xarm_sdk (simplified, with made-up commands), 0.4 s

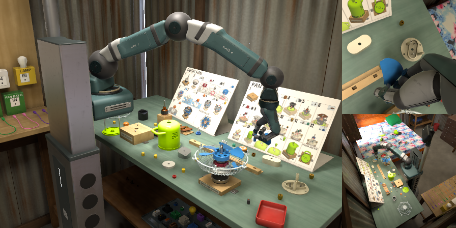R 405 -489 155, -22 57 -79, 29 -74 -61, 0, tips 42 34 123, 20 42 116, 5 40 64. Base. Camera -470 -1103 615, 58 74 -33, 79 -62 0
arm.set_servo_cartesian([404.9, -488.5, 154.6, -142.6, 0.1, 21.3])
arm.set_gripper_position(0)
arm.move_thumb(42.2, 34.2, 123.1)
arm.move_index(20.5, 42.3, 115.9)
arm.move_middle(5.5, 40.4, 64.1)
base.move(0.0, 0.0, 0.0)

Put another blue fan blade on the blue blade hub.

arm.set_servo_cartesian([436.1, -491.5, 75.5, -143.1, -0.1, 59.5])
arm.move_thumb(39.0, 36.6, 123.2)
arm.move_index(20.2, 41.1, 115.9)
arm.move_middle(5.5, 39.8, 64.0)
